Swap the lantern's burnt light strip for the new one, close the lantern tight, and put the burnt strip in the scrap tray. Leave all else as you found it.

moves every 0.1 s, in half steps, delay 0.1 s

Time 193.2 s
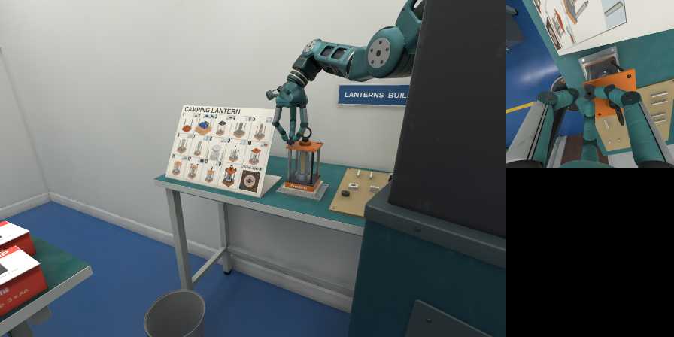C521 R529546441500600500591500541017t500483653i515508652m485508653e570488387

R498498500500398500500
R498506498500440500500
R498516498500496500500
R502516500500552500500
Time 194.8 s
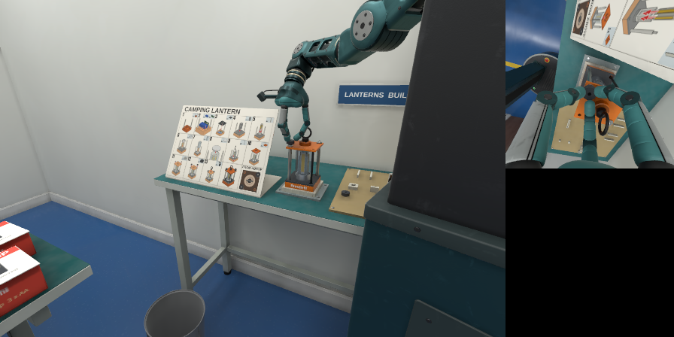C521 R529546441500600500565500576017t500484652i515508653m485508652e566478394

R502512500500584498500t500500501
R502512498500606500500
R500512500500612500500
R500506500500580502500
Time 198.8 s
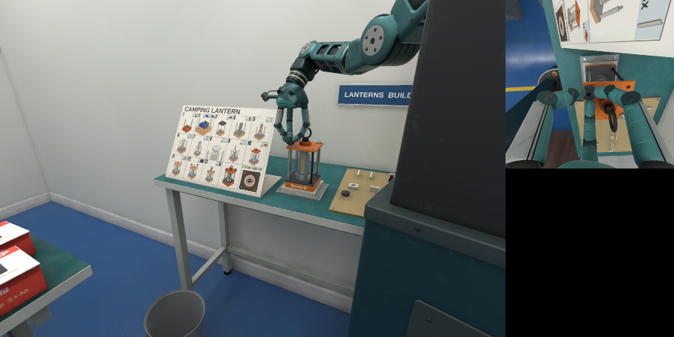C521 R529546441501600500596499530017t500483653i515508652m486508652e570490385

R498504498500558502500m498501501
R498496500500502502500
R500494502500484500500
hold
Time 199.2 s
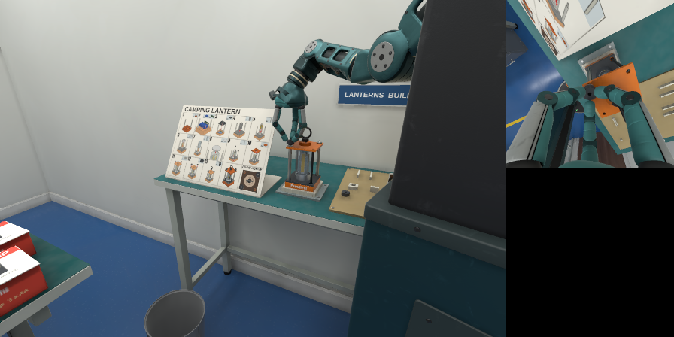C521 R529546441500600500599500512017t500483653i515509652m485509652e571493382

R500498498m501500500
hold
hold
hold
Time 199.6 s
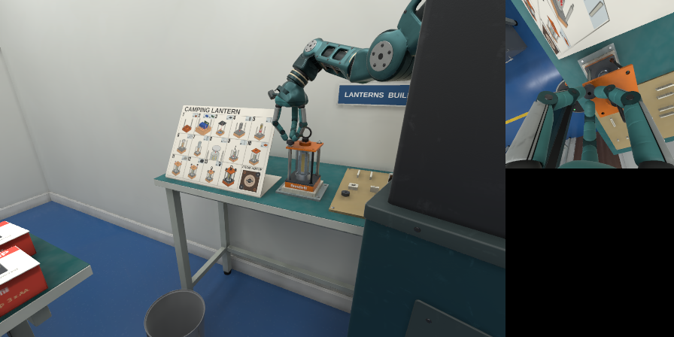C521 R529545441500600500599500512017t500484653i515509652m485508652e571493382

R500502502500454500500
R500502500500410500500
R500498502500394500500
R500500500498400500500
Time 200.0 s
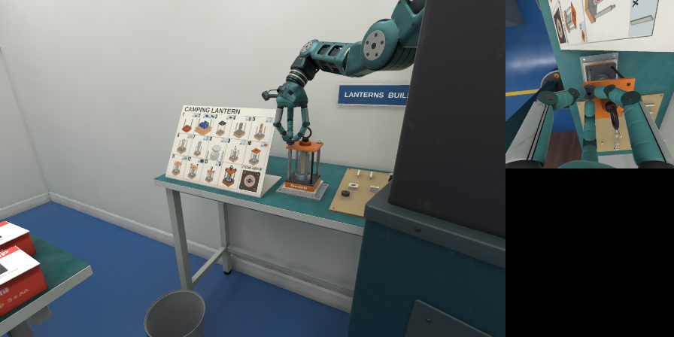C521 R529546441501600501580499560017t500484653i515509652m486508652e568484390

R498506500
R498514498500504502500
R502516498500556500500
R502514498500592500500t500499500
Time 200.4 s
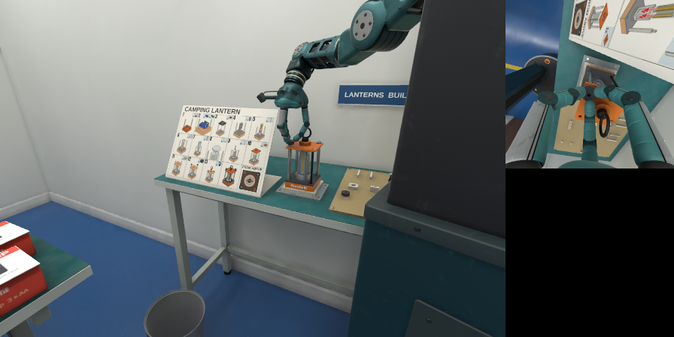C521 R529547441500600500576500565017t500484652i515509652m486508652e567481392

R502514498500610500500
R500512498500612500500i500500501
R498504498
R498494498500504502500t500502499i498499499m502499499
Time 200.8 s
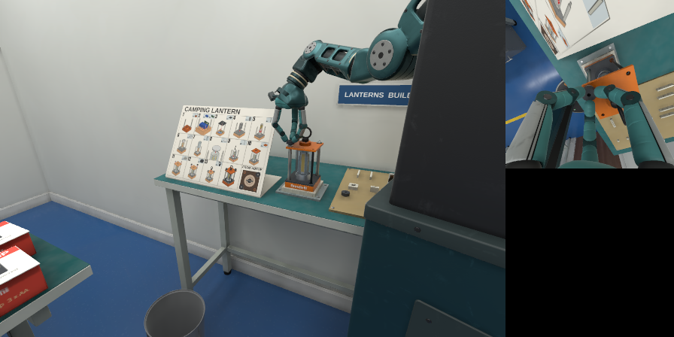C521 R529546441501600500600499504017t500483652i515509653m486508652e571494381

R500494500500448502500t500505498i493496496m506496497
R500496502500410500500
R500498502500396500500t500498501i501501501m498501501
R498498502500396500500t500497502i502501502m497502502
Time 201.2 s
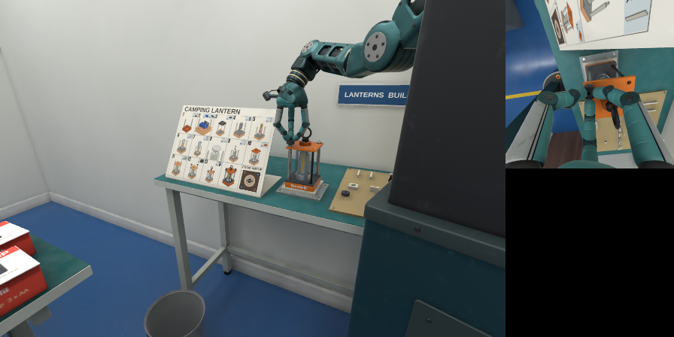C521 R530546441501600500583499556012t500486651i513507651m488507651e568485390

R498504500500434502500t500497502m496502502
R498514498500492502500m498501501
R502516498500546500500
R502514498500586498500
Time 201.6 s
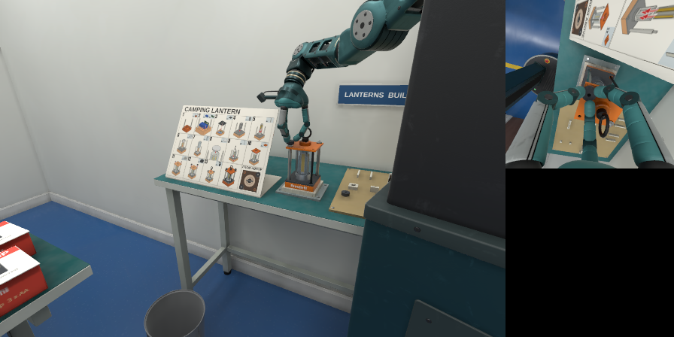C521 R529546441500600501574500568017t500483653i515509653m486508652e567481392

R500514498500608500500i500500499
R500514498500614502500t500501499
R500506498500576502500
R498496498500516502500
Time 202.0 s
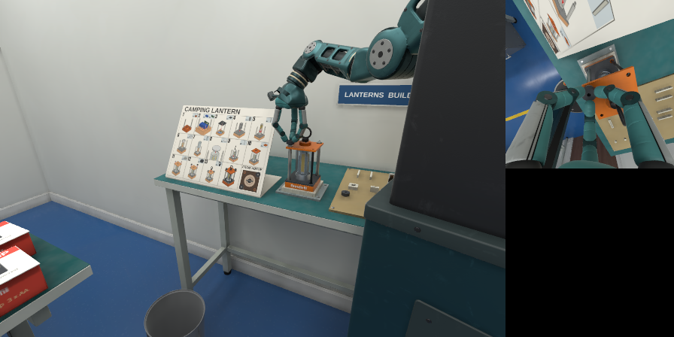C521 R529546441500600500600500505017t500483652i515509652m486508652e571494381

R498494500500458500500
R500496502500416500500
R502498502500398500500
R500498500500396500500
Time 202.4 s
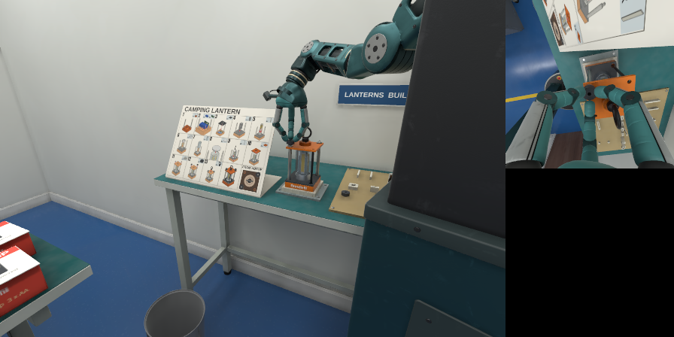C521 R529546441500600500585499553018t500483652i515509652m485509653e569486389

R498502498500424500500
R498512498498478502500
R500518500500536500500
R502512500500580500500t500500501m501500500
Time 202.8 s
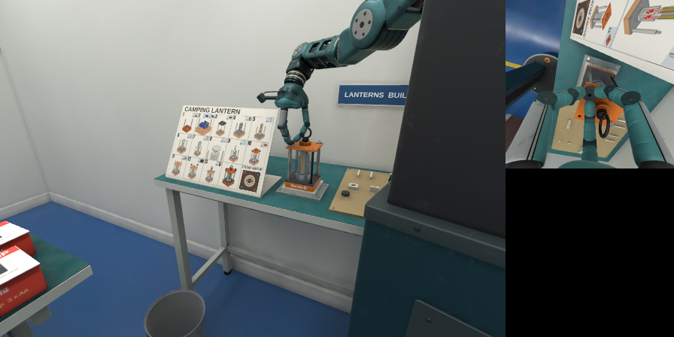C521 R529547441500600500572500570018t500483652i514508652m484509653e566480393

R502512498500606500500i500500501
R502512500500614500500t500500501
R500508500500586500500
R500498498500528502500m501499500
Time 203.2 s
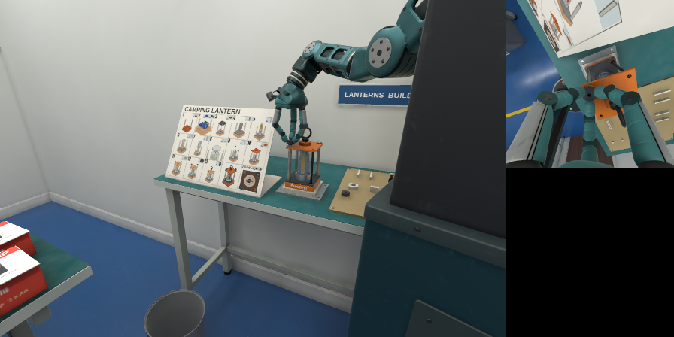C521 R529546441500600500600500506018t500483653i515508652m485509653e571494381

R500494498500468500500
R502496502500424500500
R500498502500400500500
R500498500500396500500
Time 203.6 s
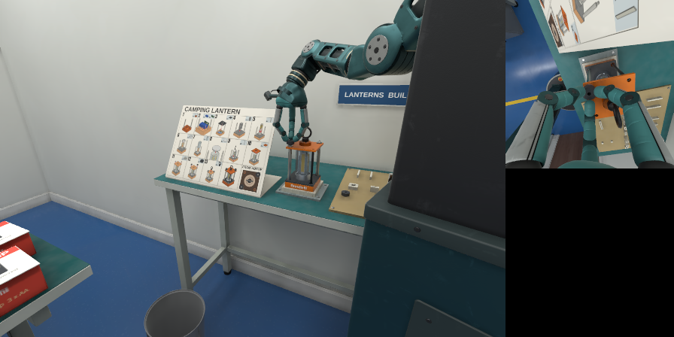C521 R529546441500600500587499549017t500483653i515508653m486508653e569487388

R498500498500414500500
R498510498498468500500
R500518500498524500500
R502514500500572500500m499500500
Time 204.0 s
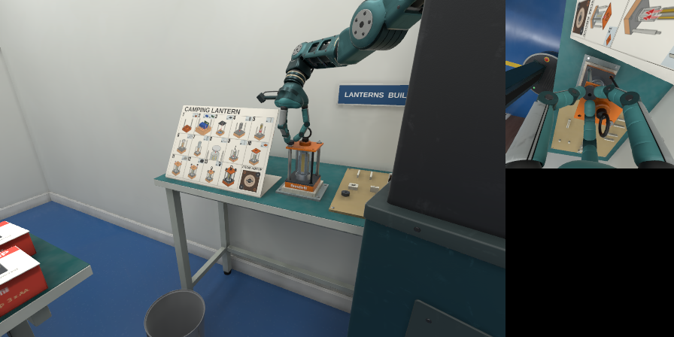C521 R529547441501600500570500571017t500483653i514508653m486508652e566479393

R502514500502602500500t500500499
R502514500500614500500
R500510500500596502500
R500500500500540502500m499501501
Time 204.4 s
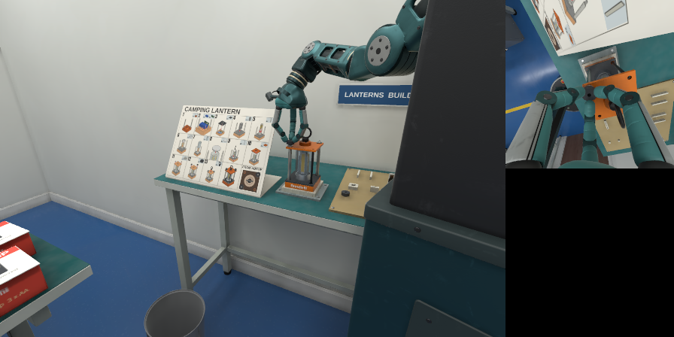C521 R529547441501600500600499508017t500483652i514508653m486508652e571493382

R500494500500480500500
R500494500500432500500t500501500m499501501
R500496500500404500500
R500498500500396502500m501500500
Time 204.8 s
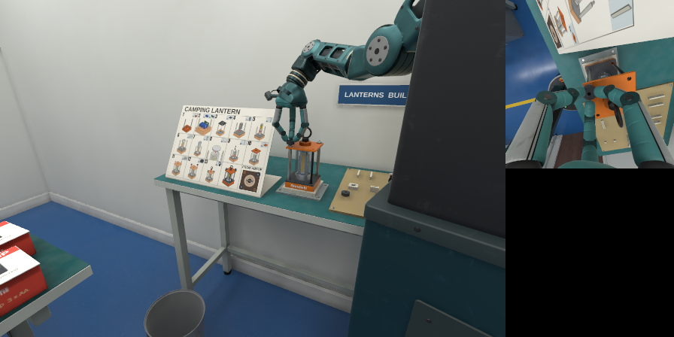C521 R529546441501600500589499546017t500483652i515508653m485509653e569487387

R498500500500406502500
R498508500500456500500
R500516500500512500500
R502516498500564500500
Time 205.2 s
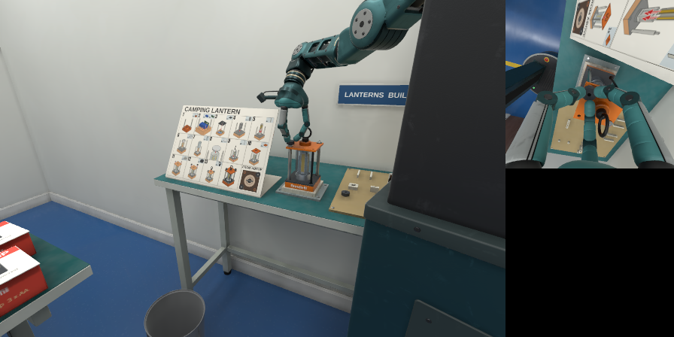C521 R529547441500600500568500573017t500484652i514508653m486508652e566479394

R502514498500598500500t500499501
R500514498500612500500
R498512498500604502500
R498502498500552502500
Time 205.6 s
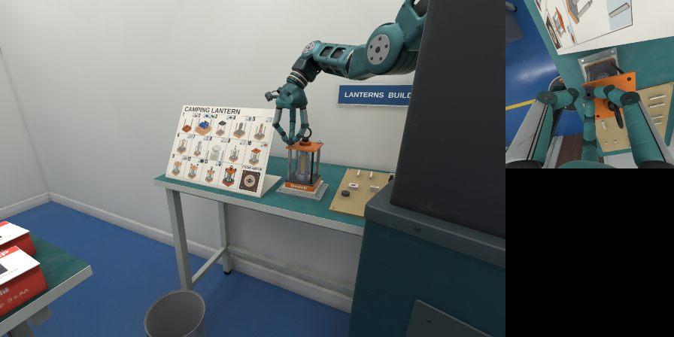C521 R529547441500600500600500509017t500483652i515508653m486508652e571493382

R498494498500492500500m499501501
R500494500500440500500i500500499
R500498502500406500500
R500498502500396500500
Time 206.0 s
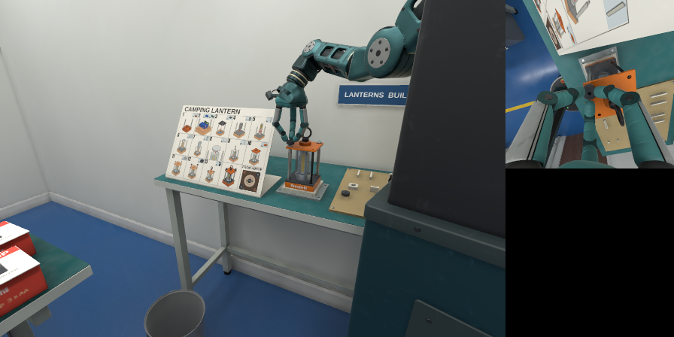C521 R529546441501600500591499542018t500483653i515508652m485509653e569488387

R498498500500400500500
R498506498i500500501
R498516498498502502500
R502516500500556500500
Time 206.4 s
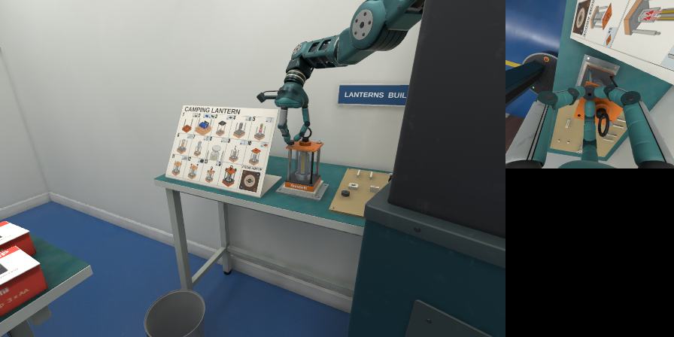C521 R529547441500600500567500574018t500483653i515508652m485509653e566479394

R504512501500592500500t500501499m501499500
R502512498500610500500
R500510500500612500500
R500502500
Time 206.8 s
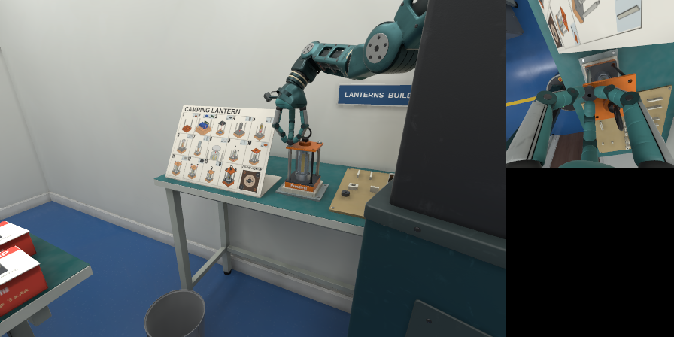C521 R529547441501600500599499512018t500482652i515508653m485509652e571493382

R500494498500506502500
R500492500500484502500t500502500
Rt500501500
hold
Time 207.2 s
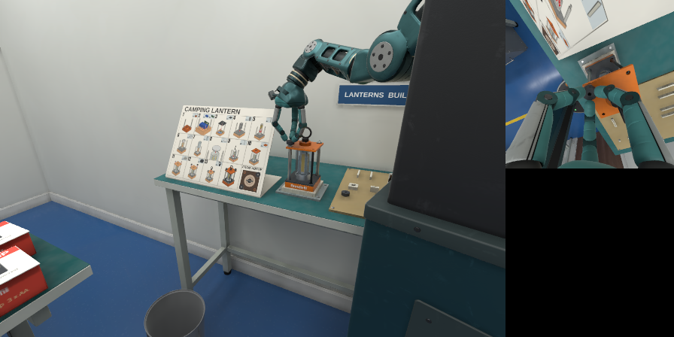C521 R529546441500600500599500512017t500484652i515509653m486508653e571493382

Rt500499500
hold
hold
R502502500500454500500
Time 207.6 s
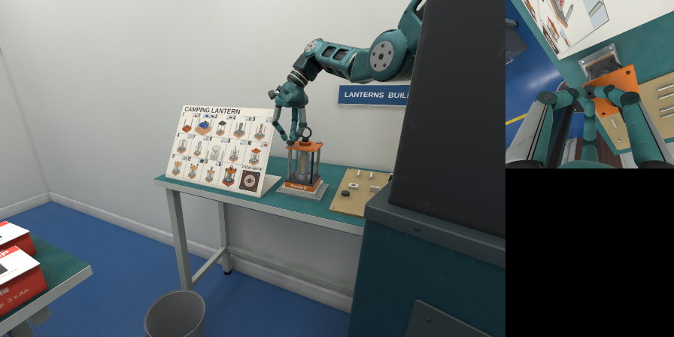C521 R529546441500600500599500511017t500483652i515509653m486508653e571493382

R502502500500408498500
R500498502500394500500
R498498502498402500500
R498506500
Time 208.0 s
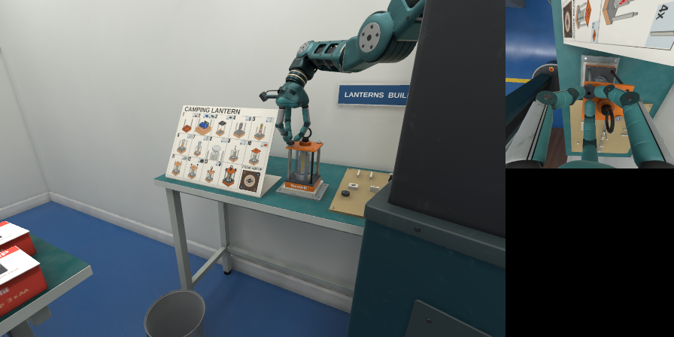C521 R529546441501600500569499573017t500483652i515509653m486508653e566479393

R498516498500502502500
R502516498500556500500
R503514496500592500500
R500514498500610500500
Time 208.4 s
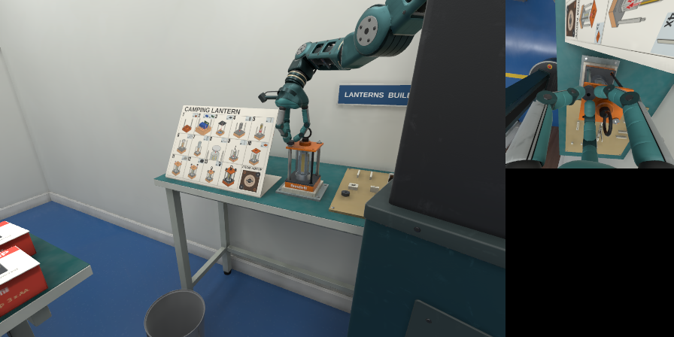C521 R529547441501600501587499550017t500483652i515509653m486508652e569486389

R498512498500610502500i500500499m499501501
R498504498500566502500
R498496498500504500500t500501501
R498494500500448500500m498501501
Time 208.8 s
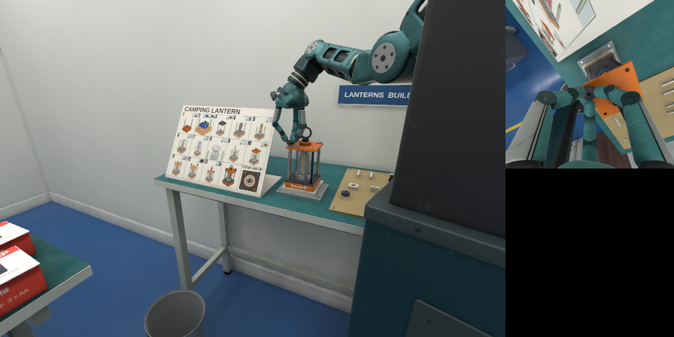C521 R529546441501600500600499508017t500483652i515508652m486508652e571494381

R498496502500410500500m499500500
R500498502500396500500
R500498500500396502500
R500504498500434502500t500500499m501500500
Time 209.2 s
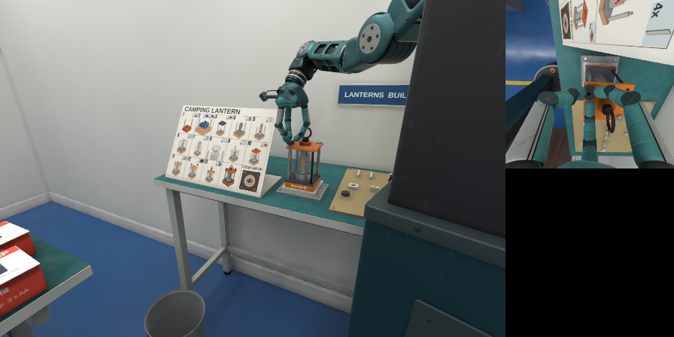C521 R529546441500600500571500571017t500483653i515508652m485509652e566480393

R498514498500490500500
R500518500500546500500
R502512500500588500500i500500501
R502512498500610500500
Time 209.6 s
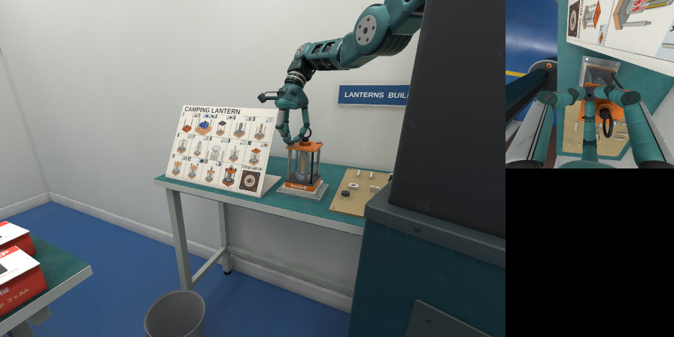C521 R529547441500600501585500553017t500483652i515508652m485509652e568485389

R500512500500614500500
R500506500498576502500
R500496500500516502500t500499501
R500492500500458500500
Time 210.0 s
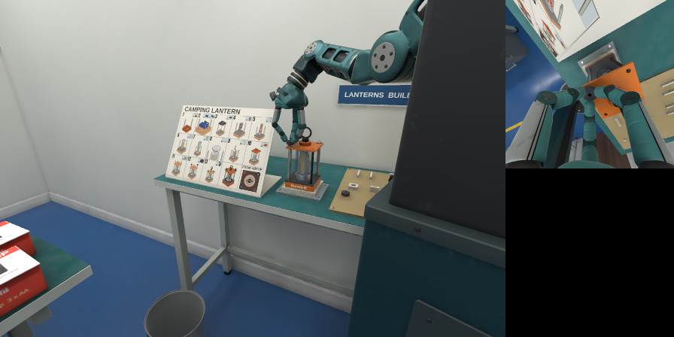C521 R529546441500600500600500506018t500483652i515509653m485509653e571494381

R500494500500416500500t500500501
R500498500500398500500t500501500
R500498500500394500500
R498502500500422500500
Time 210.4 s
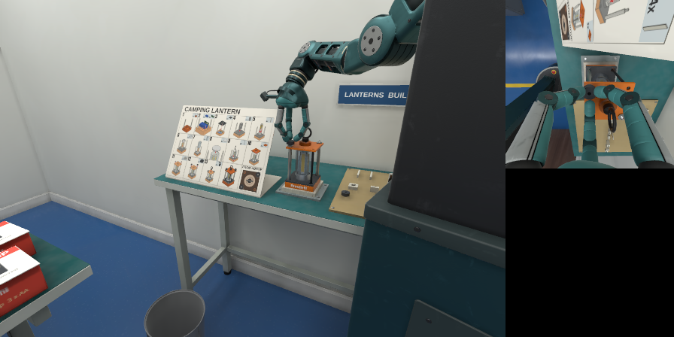C521 R529546441500600500573499568017t500483653i515508653m486508652e567481392

R498512500500480500500
R502518500500536500500
R502514500500580500500
R502514498500606500500
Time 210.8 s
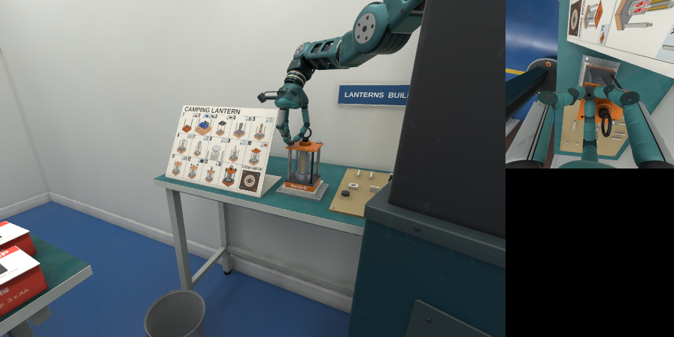C521 R529547441501600500583499556017t500483653i515508653m486508652e568484390

R500514498500614500500
R500508498500588502500
R500498498500528502500t500500499
R500494500500468500500i500500499m499500501
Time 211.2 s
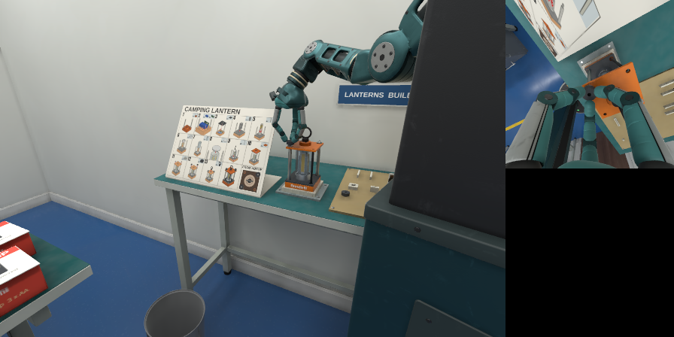C521 R529546441500600500600500505018t500483653i515509653m486508652e571494381

R500496502500424500500
R500498502500400500500
R500498500500394502500t500500501
R498500498500414502500i500500501
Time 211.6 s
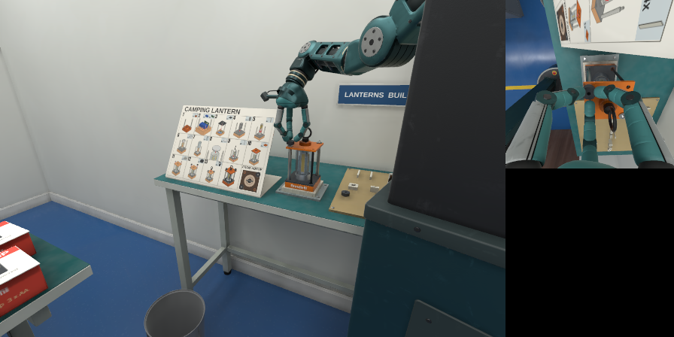C521 R529546441500600500576500566018t500483652i515508652m485509653e567482391

R498510498500468500500
R500518500500524500500
R502514500500570500500
R502512500500598500500
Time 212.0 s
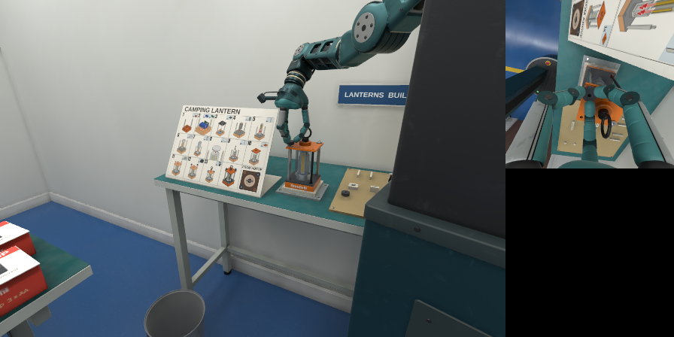C521 R529547441500600501580500561018t500483653i515508653m485509653e567483391

R502512500500612500500m501499500
R500510500500600500500
R500500498500546502500
R500492498500486502500t500501499m501499499
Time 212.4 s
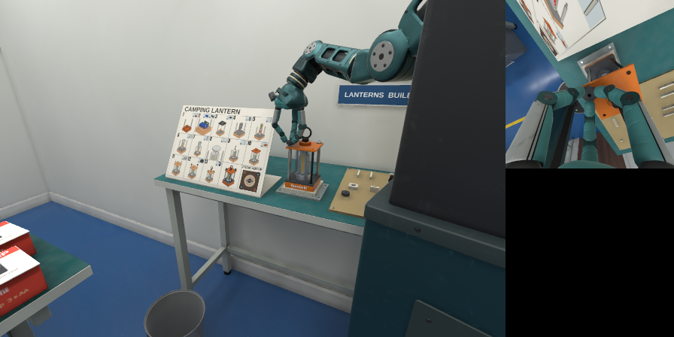C521 R529547441500600500600500504018t500483653i515509653m485509653e571494381

R502494500500436500500i499500499
R500496502500404500500
R500498502500392500500
R498500500500402500500
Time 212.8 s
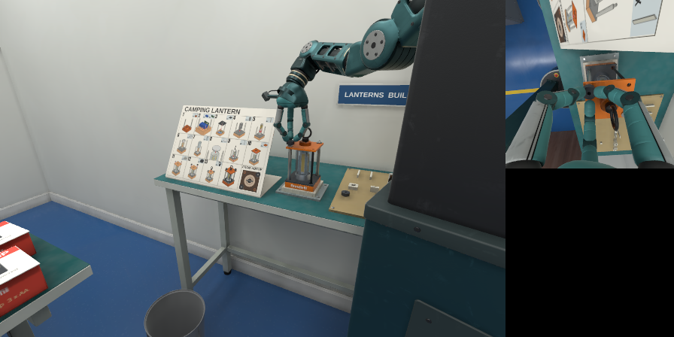C521 R530546441500600500579499561016t500484652i514508652m486508652e568484390

R498508498498454500500t500500501m499500501
R498516498498512500500
R502516500500562500500i500500501
R502514498502594500500
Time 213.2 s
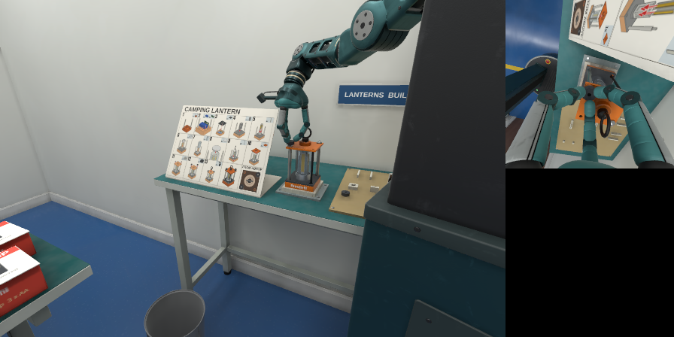C521 R529547441501600500578499563016t500483653i514508652m486508651e567482392

R500514498500610500500
R500514500500608502500
R500504500500558502500
R500494500500496502500m499501501
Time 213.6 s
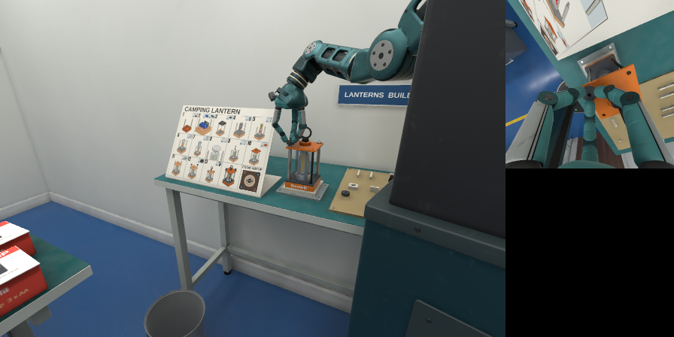C521 R529547441500600500600500504017t500483653i515509653m486508652e571494381

R500494502500444500500
R500498502500408500500i500500499
R500498500500396500500
R498498500500398500500m501500500
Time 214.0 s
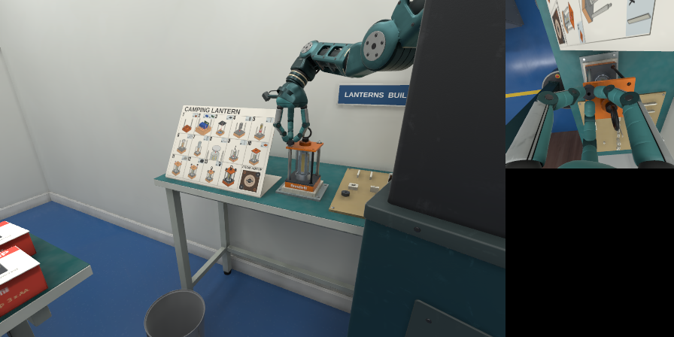C521 R529546441501600500582500557017t500483653i515508652m485509653e568484390

R498506498500438502500
R498516498500496502500
R502518498500550500500
R502514498500586500500
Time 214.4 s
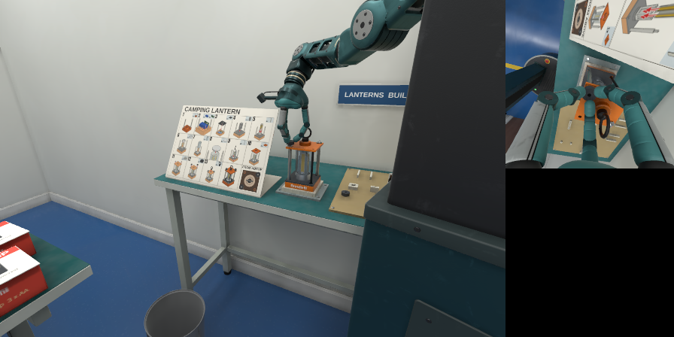C521 R529547441500600500574500567017t500483653i515509652m486508652e567481392

R502514500500606500500
R500514500500614500500t500500499
R500506500500576500500
R500496498500516502500m499501501
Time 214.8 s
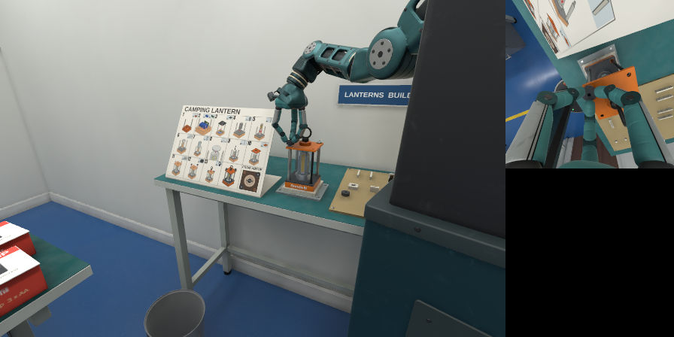C521 R529547441501600500600499505017t500483652i515509652m486508652e571494381

R498494500500486502500t500501500
hold
R500498500500498500500
hold
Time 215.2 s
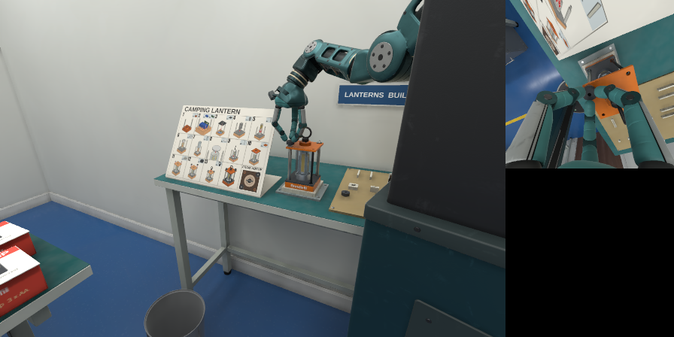C521 R529546441500600500599500511017t500483652i515509652m485509653e571493382

R500498498
hold
R500500500500490500500
R500502500500450500500
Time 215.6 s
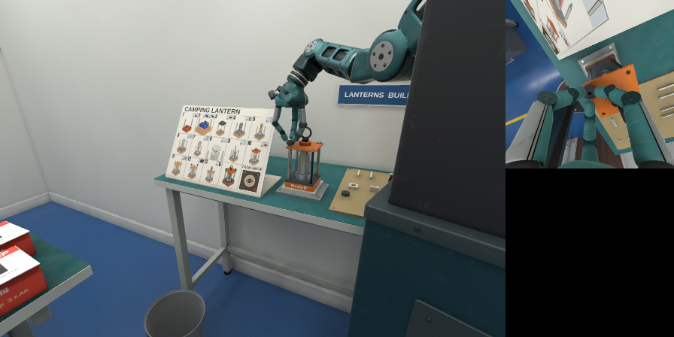C521 R529546441500600500599500514017t500483652i515509652m485509653e571493382

R502500502500410500500
R500498502500396500500
R498500502500402500500
R498508500500450500500
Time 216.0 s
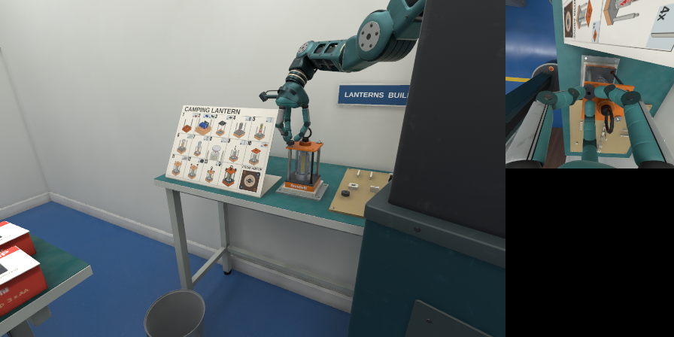C521 R529546441500600500568499573017t500483652i515509652m485509653e566479393

R500516498500508500500
R503516496500560500500
R503514496500592500500
R500514498498606502500
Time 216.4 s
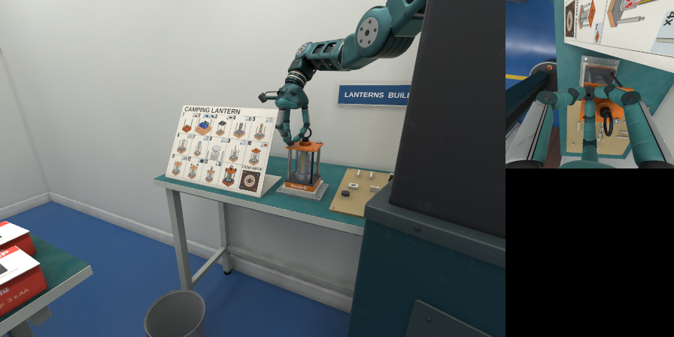C521 R529547441501600501587499549017t500484652i515509652m485509653e569486388

R500512500500604502500t500499501
R500502500500556500500
R500492500500496500500i499499500
R500494500500444500500m501499499
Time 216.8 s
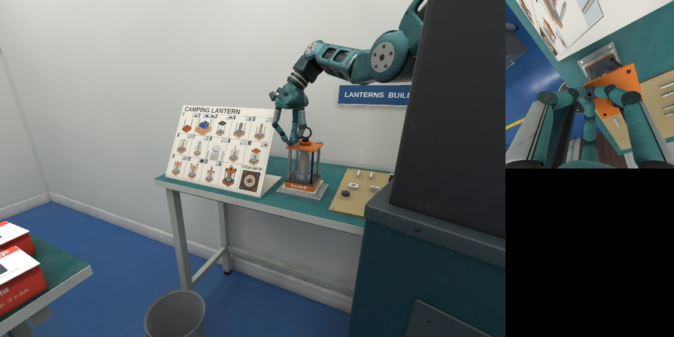C521 R529546441500600500599500512018t500483653i515509652m485509653e571493382

R500496502500412500500
R500498502500400500500
R498498500500402500500
R498506498500442502500
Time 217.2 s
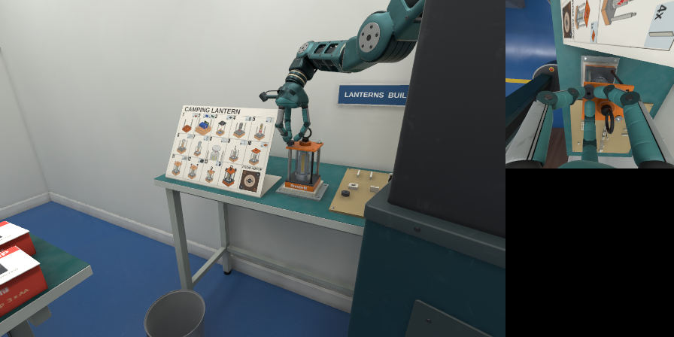C521 R529546441501600500569499572017t500483653i514508652m486508652e566480393

R498514498500498502500
R502516500500550500500
R502516498500588500500m499500501
R500514498500606500500t500501499i501500500m499501502
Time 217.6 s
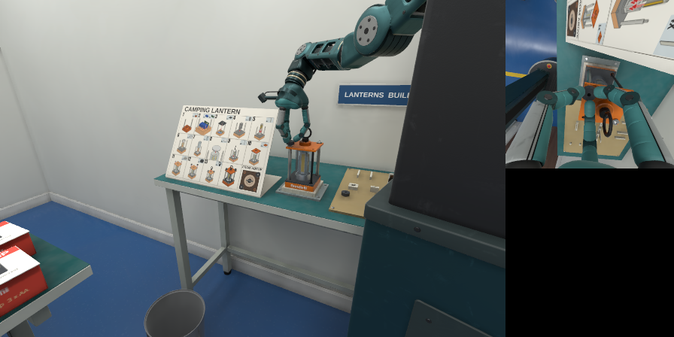C521 R529547441500600501585499552017t500482653i514508652m487508651e568485389

R500514498498608500500
R498506500498568502500m498501503
R498496500500508502500t500502500i500500501
R500494500500454500500
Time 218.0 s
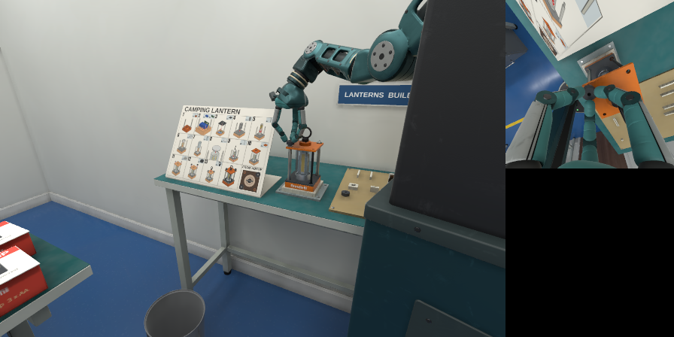C521 R529546441500600500599500510017t500483652i515509652m486508653e571493382

R500496500500416500500
R500498502500400502500m500500499
R498498500500400502500t500499500i500500499
R498504498500432502500
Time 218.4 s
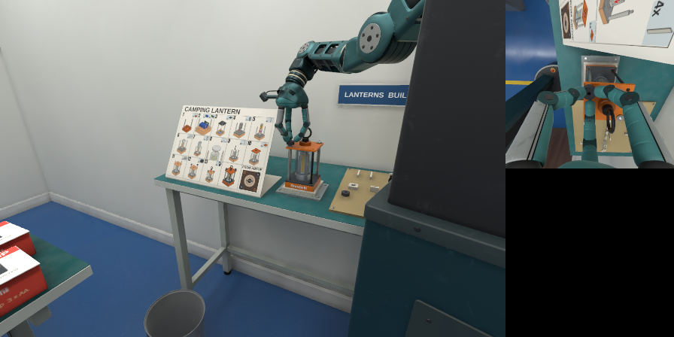C521 R529546441500600500571500570017t500484652i515508653m485509653e566480393

R498514498500486500500
R502516500500542500500
R502512500500582500500m501500500
R502512498500604500500i501500501
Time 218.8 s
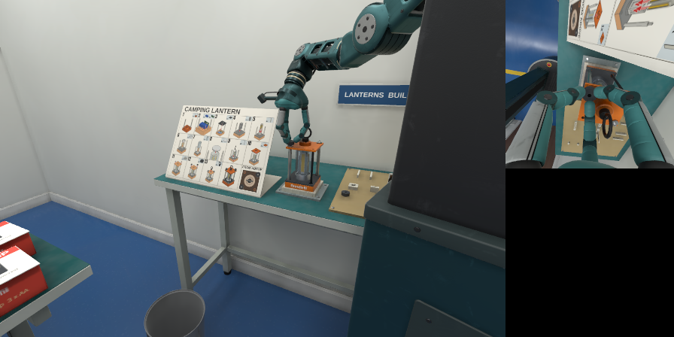C521 R529547441500600500583500555018t500483652i514508652m485509652e568484390

R502512500500610500500
R500506500500578500500
R500496498500520500500t500501500
R500492500500464500500i500500501
